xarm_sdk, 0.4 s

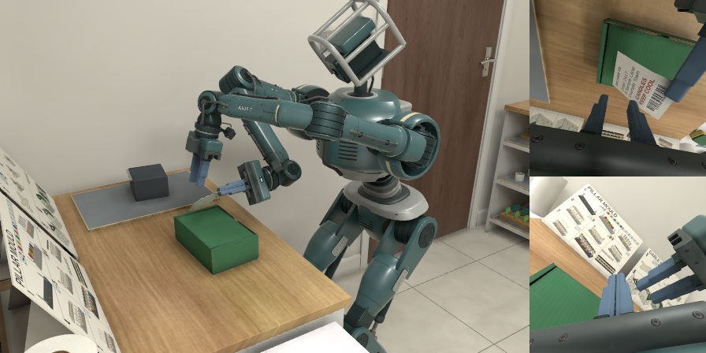R 505 -6 170, 100 -3 0, -2 -54 84, 0. L 542 -76 185, 29 -1 -96, 3 100 0, 30. Base. Camera 1093 1025 709, -53 -75 -39, -82 58 -1
right.set_servo_cartesian([505.4, -6.1, 169.5, 89.7, -32.9, 88.4])
right.set_gripper_position(0)
left.set_servo_cartesian([542.0, -76.2, 185.4, 179.9, 16.7, 178.3])
left.set_gripper_position(230)
base.move(0.0, 0.0, 0.0)

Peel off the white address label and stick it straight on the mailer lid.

right.set_servo_cartesian([503.7, 13.1, 135.2, 89.7, -32.9, 88.2])
left.set_servo_cartesian([542.3, -76.0, 185.2, 180.0, 16.7, 178.3])
base.move(0.0, 0.1, 0.0)
